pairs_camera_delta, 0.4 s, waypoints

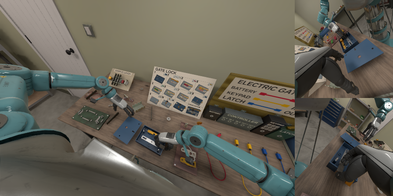R 82 268 544, -12 75 65, -88 -39 28, 35, tips 15 22 124, 21 71 125, 4 72 125. L -154 93 626, 0 67 75, -93 -28 25, 96, tips 16 13 123, 22 -106 124, 4 -107 126. Base. Camera 620, 0 -67 -75

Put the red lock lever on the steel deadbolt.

R: position x=+37 y=-26 z=-23 grip=+1 thumb thumb_x=+0 thumb_y=+0 thumb_z=+0 index index_x=+0 index_y=+0 index_z=+0 middle middle_x=+0 middle_y=+0 middle_z=+0 | L: rotation rx=+0.3 ry=-0.3 rz=-0.3 thumb thumb_x=+0 thumb_y=+0 thumb_z=+0 index index_x=+0 index_y=+0 index_z=+0 middle middle_x=+0 middle_y=+0 middle_z=+0 | base forward=+0 left=+0 turn_left=+0.0
